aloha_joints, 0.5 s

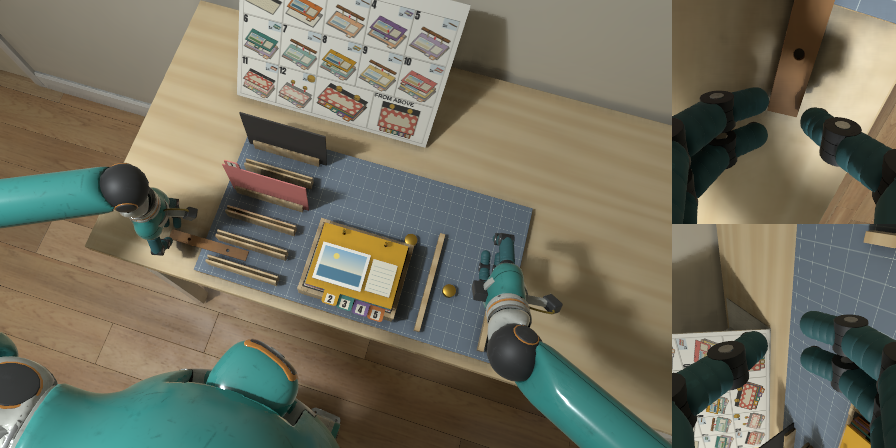R joints 63 96 -72 138 -153 47 82, 466 -298 966, 76 11 -64, -63 -10 -77, 19, tips 0 -18 146, 12 17 147, -12 17 146. L joints 50 74 -55 124 73 -82 73, 351 283 839, 0 1 -100, -97 -23 -1, 18, tips 0 19 145, 12 -17 146, -12 -17 146. Torso joints 479. Base. Camera 164 -121 1839, 29 10 -95, 31 -95 0
[0.875, 1.298, -0.962, 2.164, 1.280, -1.435, 1.278, 0.15, 0.000, 0.019, 0.145, 0.012, -0.017, 0.146, -0.012, -0.017, 0.146, 1.105, 1.669, -1.263, 2.400, -2.678, 0.825, 1.430, 0.15, 0.000, -0.018, 0.146, 0.012, 0.017, 0.147, -0.012, 0.017, 0.146, 0.479, 0.000, 0.000, 0.000]

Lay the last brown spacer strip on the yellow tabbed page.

[0.946, 1.170, -0.996, 2.165, 1.256, -1.510, 1.254, 0.15, 0.000, 0.019, 0.145, 0.012, -0.017, 0.146, -0.012, -0.017, 0.146, 1.105, 1.669, -1.263, 2.400, -2.678, 0.825, 1.431, 0.15, 0.000, -0.019, 0.145, 0.012, 0.018, 0.146, -0.012, 0.017, 0.146, 0.479, 0.000, 0.000, 0.000]
